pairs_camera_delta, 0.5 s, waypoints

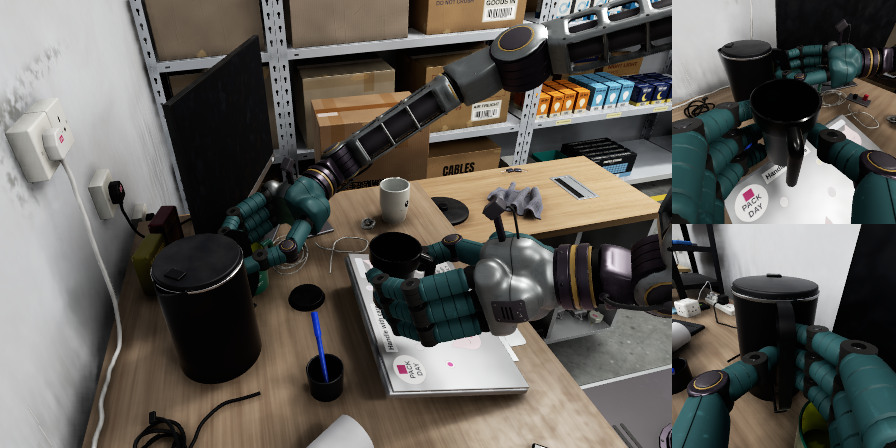R -181 68 887, -55 61 -56, -83 -33 46, 4, tips 0 -19 232, 37 13 235, 0 13 235, -37 13 235. L 100 88 730, -82 8 56, 45 -51 73, 57, tips 0 45 231, 37 -40 234, 0 -41 234, -37 -38 234. Camera 682, -4 -83 -55

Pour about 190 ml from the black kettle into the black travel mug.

R: position x=+0 y=+0 z=+0 grip=-4 thumb thumb_x=+0 thumb_y=+35 thumb_z=-19 index index_x=+0 index_y=-20 index_z=-9 middle middle_x=+0 middle_y=-21 middle_z=-10 ring ring_x=+0 ring_y=-21 ring_z=-9 | L: position x=+0 y=+0 z=+0 grip=-15 thumb thumb_x=+0 thumb_y=-38 thumb_z=-14 index index_x=+0 index_y=+18 index_z=-5 middle middle_x=+0 middle_y=+21 middle_z=-6 ring ring_x=+0 ring_y=+19 ring_z=-6
